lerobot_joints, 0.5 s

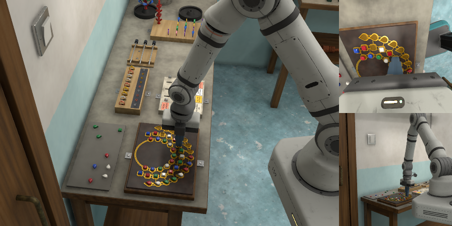R joints 35 37 125 0 18 70, 404 -241 45, 1 0 -100, -96 26 -1, 0. Torso joints 563. Base. Camera 597 565 995, -14 -70 -70, -99 16 3
{"j1.pos": 35.1, "j2.pos": 37.3, "j3.pos": 125.0, "j4.pos": 0.3, "j5.pos": 17.5, "j6.pos": 70.0, "grip.pos": 0, "t1.pos": 562.6, "forward.pos": 0.0, "left.pos": 0.0, "turn_left.pos": 0.0}

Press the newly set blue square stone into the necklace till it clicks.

{"j1.pos": 35.0, "j2.pos": 35.7, "j3.pos": 125.1, "j4.pos": 0.2, "j5.pos": 19.2, "j6.pos": 70.1, "grip.pos": 0, "t1.pos": 561.1, "forward.pos": 0.1, "left.pos": 0.0, "turn_left.pos": 0.0}
